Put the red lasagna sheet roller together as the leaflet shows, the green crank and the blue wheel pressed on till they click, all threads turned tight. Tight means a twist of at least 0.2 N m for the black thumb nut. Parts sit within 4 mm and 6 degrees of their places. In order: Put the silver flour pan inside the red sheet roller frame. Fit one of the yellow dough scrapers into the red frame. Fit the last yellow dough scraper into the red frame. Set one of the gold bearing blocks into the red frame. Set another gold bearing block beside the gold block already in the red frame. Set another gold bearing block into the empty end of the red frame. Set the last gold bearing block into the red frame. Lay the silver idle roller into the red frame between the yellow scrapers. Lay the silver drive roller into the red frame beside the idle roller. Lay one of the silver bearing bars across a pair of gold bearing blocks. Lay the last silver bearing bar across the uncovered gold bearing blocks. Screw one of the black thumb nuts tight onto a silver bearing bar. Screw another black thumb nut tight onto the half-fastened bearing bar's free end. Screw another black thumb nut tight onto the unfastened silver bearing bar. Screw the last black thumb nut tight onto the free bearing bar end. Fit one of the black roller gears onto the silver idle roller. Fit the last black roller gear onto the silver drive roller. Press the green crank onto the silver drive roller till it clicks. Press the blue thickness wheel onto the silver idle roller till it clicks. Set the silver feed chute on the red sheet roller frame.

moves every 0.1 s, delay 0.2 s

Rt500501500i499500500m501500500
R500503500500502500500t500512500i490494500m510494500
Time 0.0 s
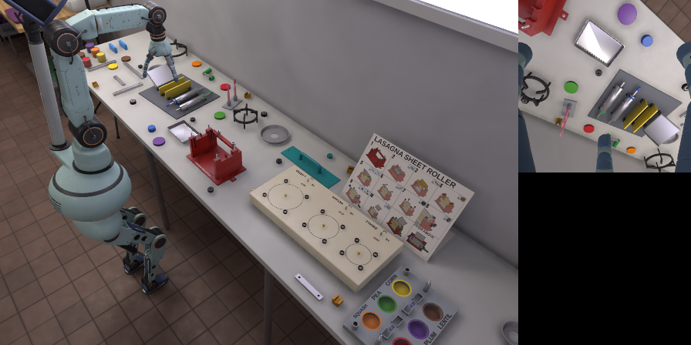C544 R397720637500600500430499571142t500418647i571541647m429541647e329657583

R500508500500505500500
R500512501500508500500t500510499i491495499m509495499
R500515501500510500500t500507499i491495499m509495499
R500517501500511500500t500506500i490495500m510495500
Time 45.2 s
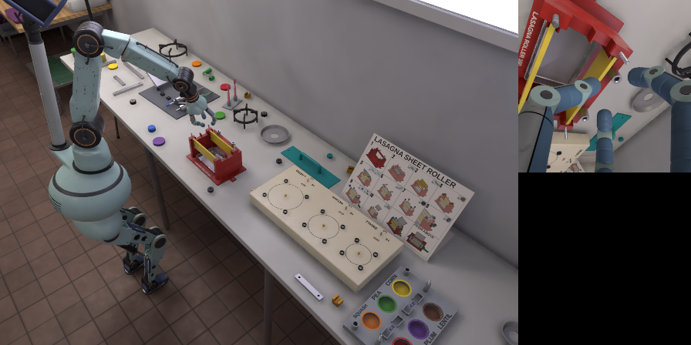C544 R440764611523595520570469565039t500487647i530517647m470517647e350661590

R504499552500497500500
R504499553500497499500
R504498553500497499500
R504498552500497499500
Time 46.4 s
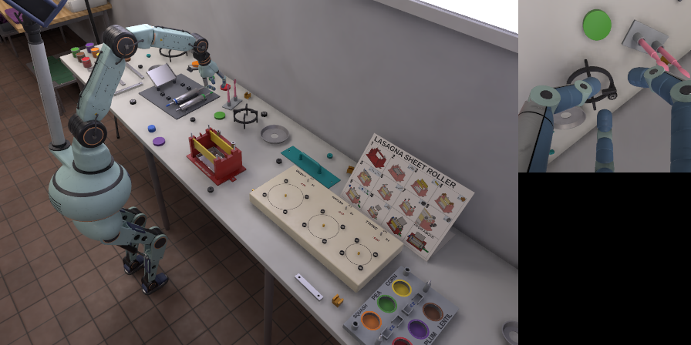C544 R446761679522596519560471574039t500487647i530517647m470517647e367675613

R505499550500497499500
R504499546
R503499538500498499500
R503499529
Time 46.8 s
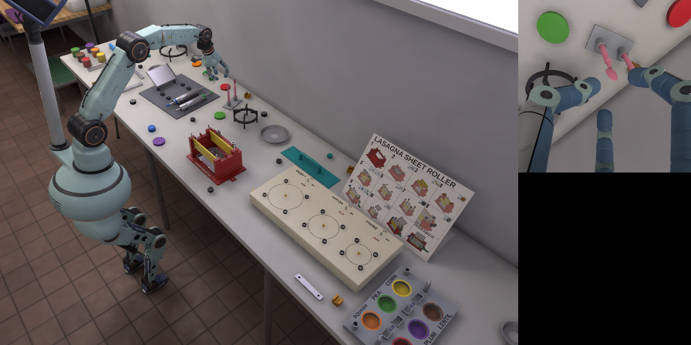C544 R448761701522596518557472577039t500487647i530517647m470517647e373687627

R502499516
R501499505501499500500
R500499500
hold
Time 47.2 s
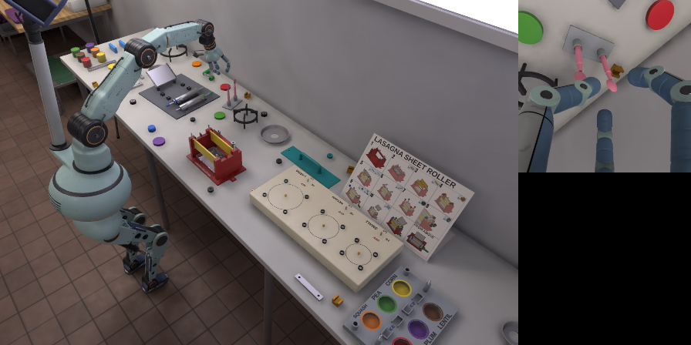C544 R449760712523596518556472578039t500487647i530517647m470517647e377698636

B501500500
B509497500
B522491500
B536485500
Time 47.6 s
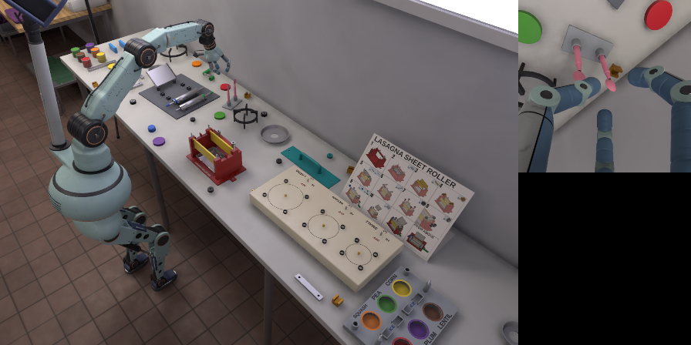C544 R449760712523596519555471578039t500487647i530517647m470517647e377698635

B545481500
B547481500
B541483500
B530488500
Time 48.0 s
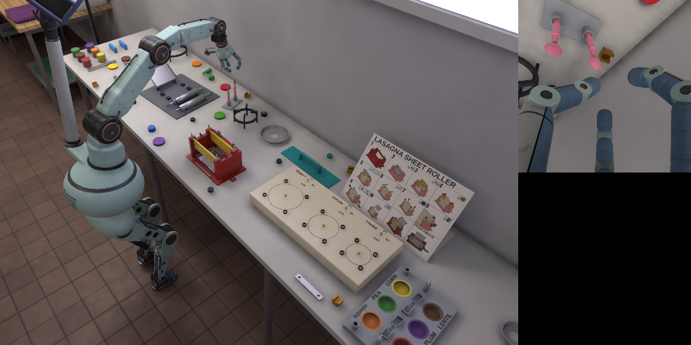C544 R466760718523596519555472578039t500487647i530517647m470517647e391698641

B513495500
hold
hold
hold
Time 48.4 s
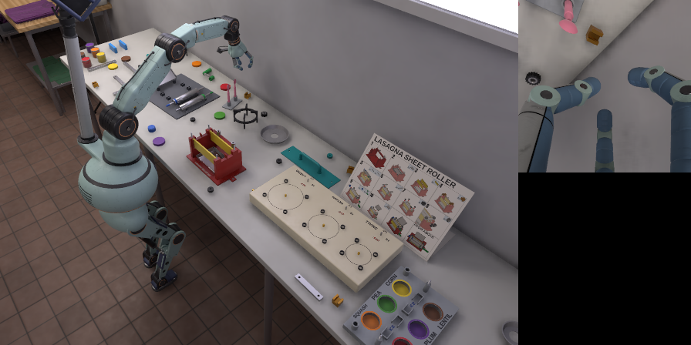C544 R477761723522596519555472578039t500487647i530517647m470517647e404698647

hold
hold
hold
hold
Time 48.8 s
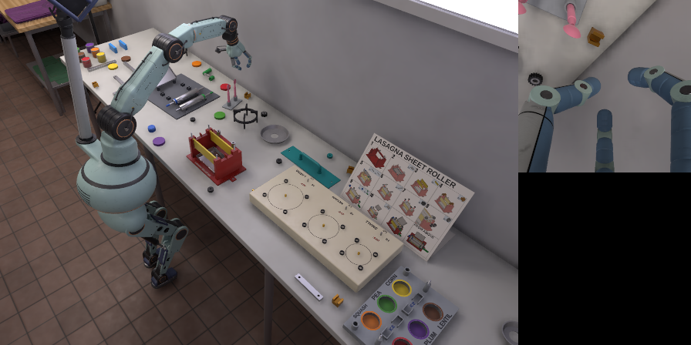C544 R476760723522596519555472578039t500487647i530517647m470517647e403698646

hold
R500485500
R498469498
R492459493
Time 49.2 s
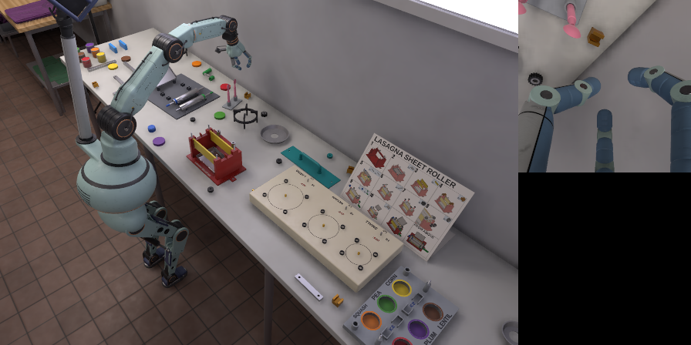C544 R476760722522596519555472578039t500487647i530517647m470517647e403698646

R487459489
R484472485
R488490486
R506507501
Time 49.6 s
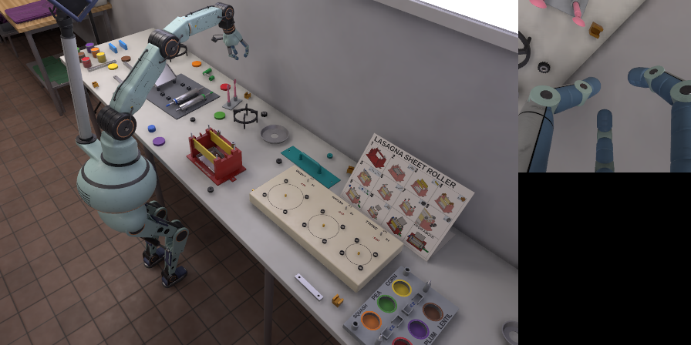C544 R472743719523595519555471578039t500487647i530517647m470517647e401693644

R525519517
R527535521
R520545516
R512548511
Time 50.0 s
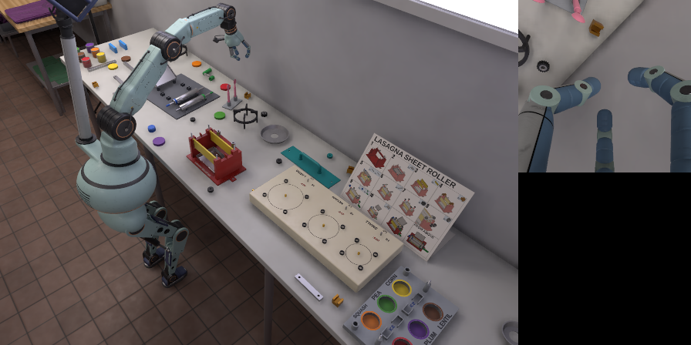C544 R476747721522596519555472578039t500487647i530517647m470517647e402695645

R509549509
R508550509
R508551508
R507549508
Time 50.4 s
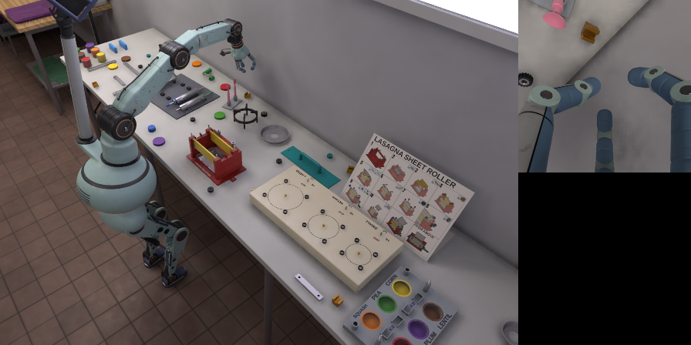C544 R481769726522596519555472578039t500487647i530517647m470517647e408708650

R506545507
R505538506
R504528505
R502514502
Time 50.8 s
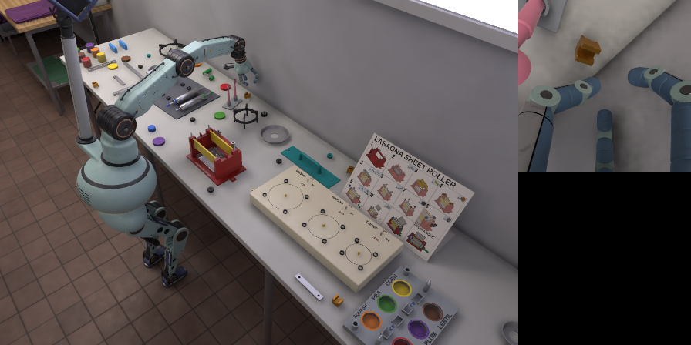C544 R485790729522596519555472578039t500487647i530517647m470517647e411720654

R501505501m500503500
R501500501500500500500m500505500
Rm499506500
hold
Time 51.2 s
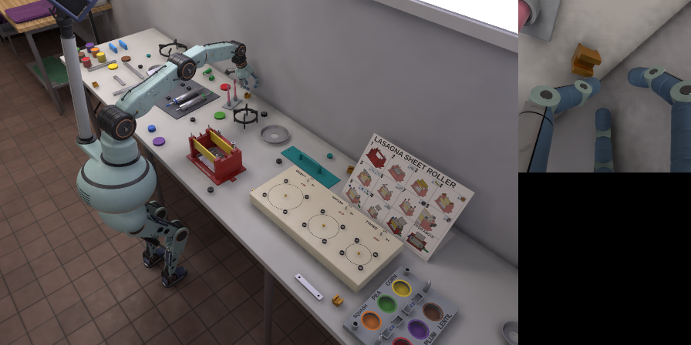C544 R485795730523596519555471578038t500487647i530517647m471515646e413725655

Rt500497499i497498500m500505500
Ri498498501m502503500
Rt500497499i498498501m501502500
Rt500497499i498499501
Rt500497499i497499501
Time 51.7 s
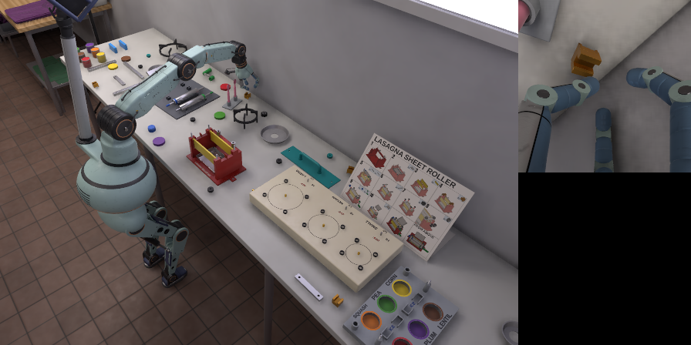C544 R485795730523596519556471578037t500485646i528516647m472514646e413725655

Rt500496500i496498500m500503501
Rt500495501i496498500
Rt500494501i496497500m501502501
Rt500494500i496497499
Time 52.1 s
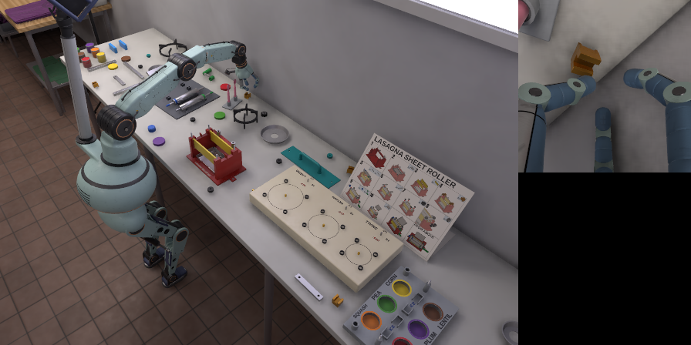C544 R486795730523596519556471578037t500481645i526515648m473514646e413725655

Rt500495500i495497499
Rt500494501i495497499
Rt500493501i496498499
R500500500t500493500m501502500
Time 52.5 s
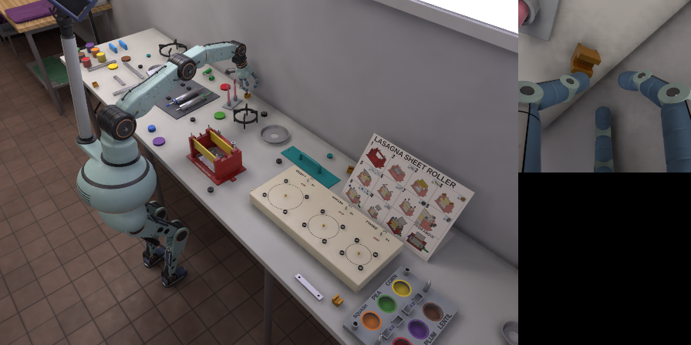C544 R486795730523596519556472578038t500474646i521512648m473514647e413725655

Rt500494500
Rt500494500
Rt500493500
Rt500495500
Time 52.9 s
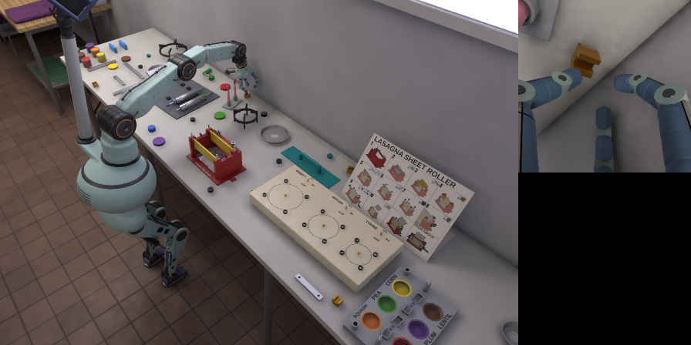C544 R485795730523596519556472578040t500465646i517510647m474514647e413725655

hold
Rm501502500
R500501500
R499504499
R498509498499499500500
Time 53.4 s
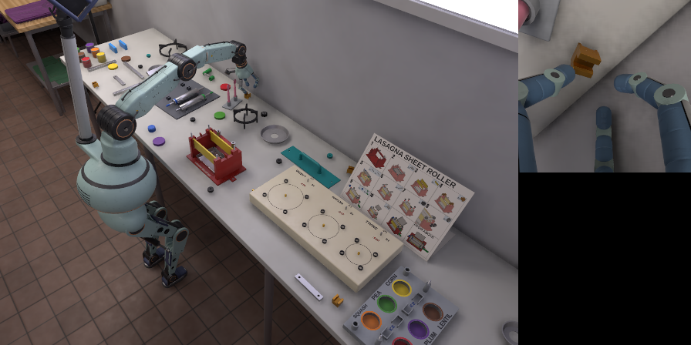C544 R485795730523596519556472578044t500459646i517510647m474514647e413725655

R498515498
R499519500500499500500
R500517500
R500513500
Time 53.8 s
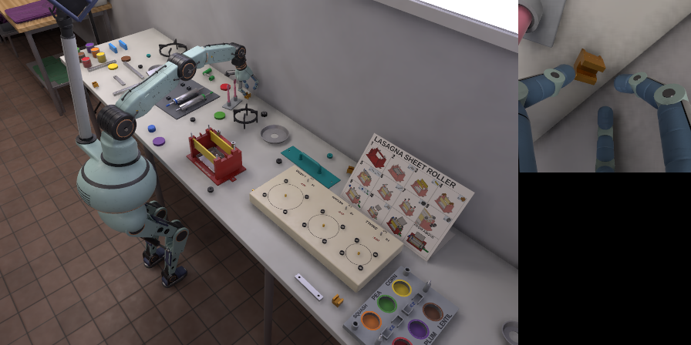C544 R485799730523596518555472579044t500459646i517510647m475516646e413725655

R500507500
hold
hold
Rt500505501i497499501m502498501
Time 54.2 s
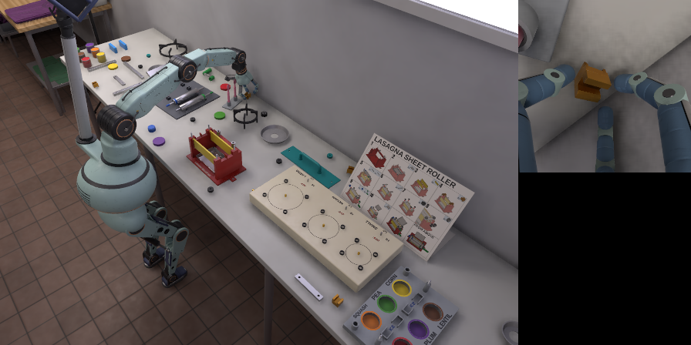C544 R485804730522596518554472579044t500459646i517510647m475516646e413728656

Rt500503502
Rt500503502
Rt500504501i497498500m502498501
Rt500506500i496498499m502498501
Rt500506500i496497499m502498501
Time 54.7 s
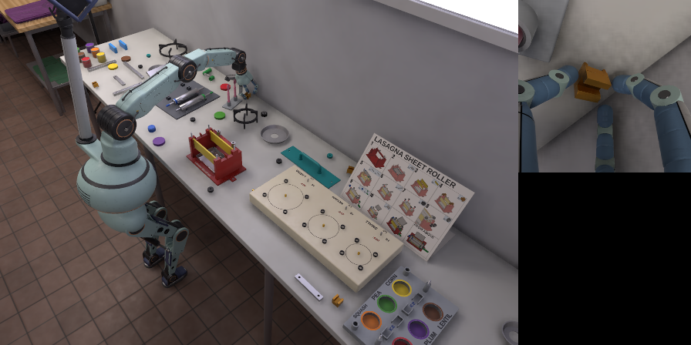C544 R485804730522596518554472579039t500462648i515509648m477514647e413727656

Rt500507499m502498500
Rt500507499i496497499m503499501
Ri496496498m503499500
Ri496494497m503498500
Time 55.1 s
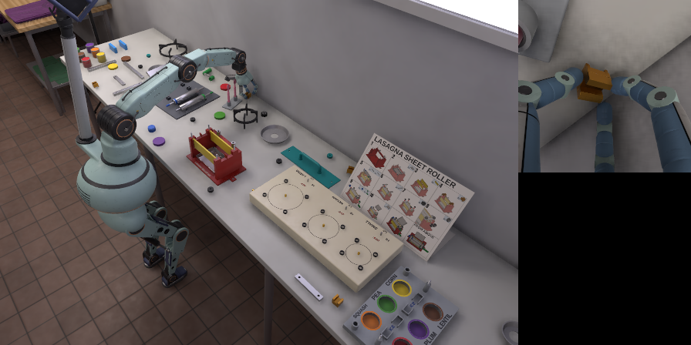C544 R485804730522596518554472579032t500468649i512508648m479512648e413727656

Ri497493497m504497499
Ri497493497m504498499
Ri497493497m504498499
R500497500
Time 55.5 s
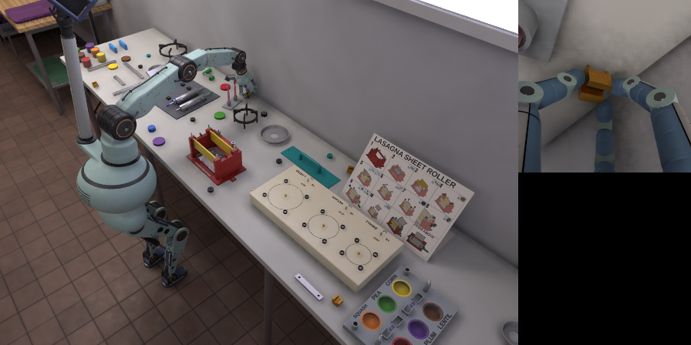C544 R485804730522596518554472579027t500469649i511508647m482510649e413727656

R500493500
R500491500
R500492500
R500495500
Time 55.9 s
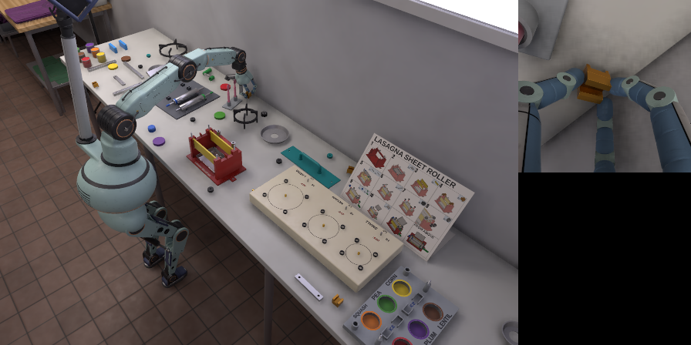C544 R485803730522596518554472579025t500468649i511506647m485509648e413727656

hold
hold
hold
Rt500509498i499499500m504497499
hold
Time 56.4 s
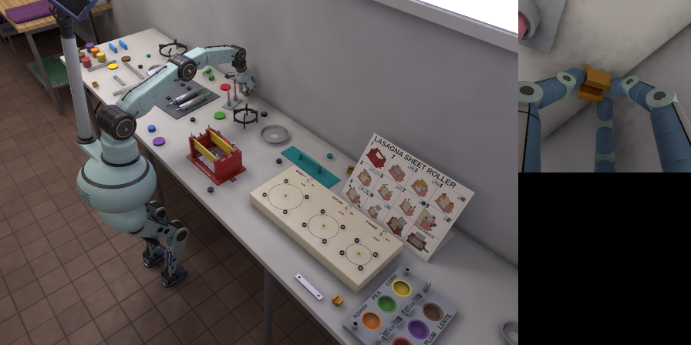C544 R485801730522596518554472579025t500468649i511506647m485509648e413726655

Ri498498500m503497499
Rt500507498i497495499
Ri497493498m501496499
hold
